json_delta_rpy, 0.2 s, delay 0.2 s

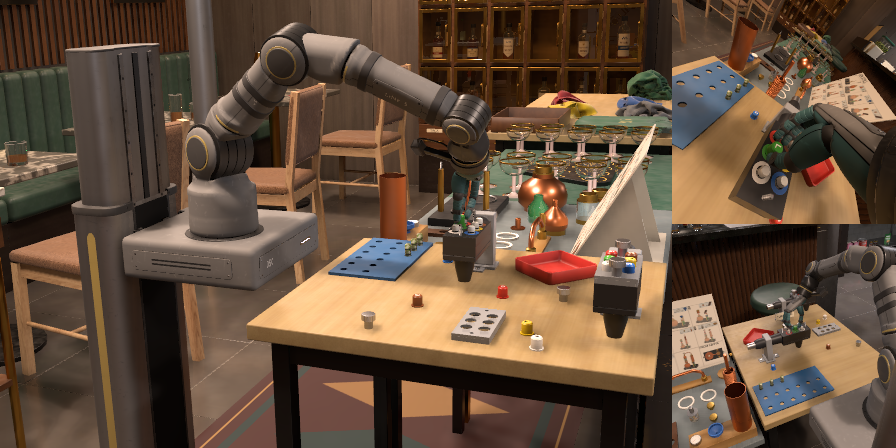R 504 67 124, -17 2 -98, 8 100 0, 21, tips 13 22 105, 20 55 105, 5 56 105. Base. Camera 857 -1341 488, -38 89 -25, 92 38 -3

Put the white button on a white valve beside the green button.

{"arm": {"position": {"x": 15.6, "y": -22.4, "z": 5.3}, "rotation": {"roll": -0.2, "pitch": -0.8, "yaw": -7.1}, "grip": 0.25, "thumb": {"thumb_x": 0.0, "thumb_y": -1.1, "thumb_z": 0.0}, "index": {"index_x": 0.0, "index_y": 1.0, "index_z": 0.0}, "middle": {"middle_x": 0.0, "middle_y": 0.3, "middle_z": 0.0}}}
